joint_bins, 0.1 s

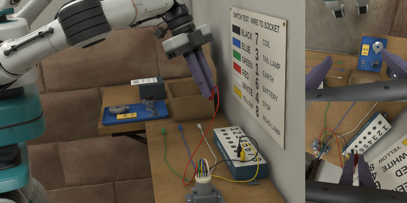R joints 119 48 -111 89 -93 91 -69, 555 -366 207, 22 -29 -93, 95 30 14, 11. L joints 127 16 -83 91 -52 105 -97, 342 26 352, 0 0 -100, 0 100 0, 128. Torso joints 361. Camera 135 -1183 507, 29 90 -33, 94 -34 -10

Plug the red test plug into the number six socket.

125 128 122 130 115 124 125 1 128 128 128 128 128 128 128 255 128
